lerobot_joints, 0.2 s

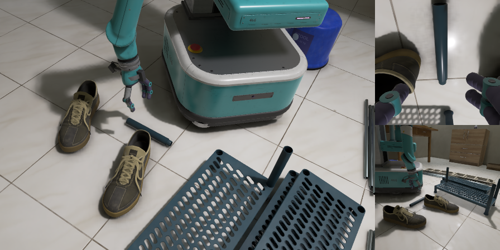R joints 79 84 80 -144 -32 -51, 181 -354 142, 18 18 -97, -71 71 0, 56, tips 0 -36 122, 10 35 123, -10 35 123. Torso joints 91. Camera 941 -470 881, -64 24 -73, 24 96 10
{"j1.pos": 78.5, "j2.pos": 83.6, "j3.pos": 80.0, "j4.pos": -144.4, "j5.pos": -32.0, "j6.pos": -50.8, "grip.pos": 53, "thumb_x.pos": 0.0, "thumb_y.pos": -35.6, "thumb_z.pos": 122.3, "index_x.pos": 9.7, "index_y.pos": 34.5, "index_z.pos": 123.2, "middle_x.pos": -9.7, "middle_y.pos": 34.5, "middle_z.pos": 123.2, "t1.pos": 91.2}

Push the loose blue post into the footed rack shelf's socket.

{"j1.pos": 78.5, "j2.pos": 82.8, "j3.pos": 80.8, "j4.pos": -144.4, "j5.pos": -32.0, "j6.pos": -50.8, "grip.pos": 53, "thumb_x.pos": 0.0, "thumb_y.pos": -36.0, "thumb_z.pos": 122.6, "index_x.pos": 9.7, "index_y.pos": 34.9, "index_z.pos": 123.2, "middle_x.pos": -9.7, "middle_y.pos": 34.9, "middle_z.pos": 123.2, "t1.pos": 70.7}
